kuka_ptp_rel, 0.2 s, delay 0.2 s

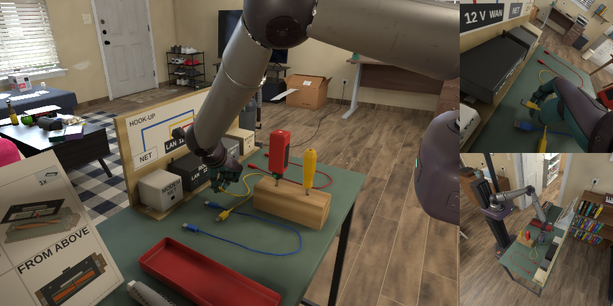R joints -36 78 -36 78 -4 36 122, 608 -3 807, 17 -1 -99, -2 -100 1, 9, tips 15 34 124, 24 58 126, 6 59 125, -10 43 56, -22 42 51. Torso joints 778. Base. Camera 160 583 1261, 52 -74 -43, -82 -57 -2

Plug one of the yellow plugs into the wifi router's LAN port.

PTP_REL {A1 0.87, A2 0.76, A3 0.02, A4 -2.41, A5 0.10, A6 1.27, A7 -0.40}
GRIP(0.0)
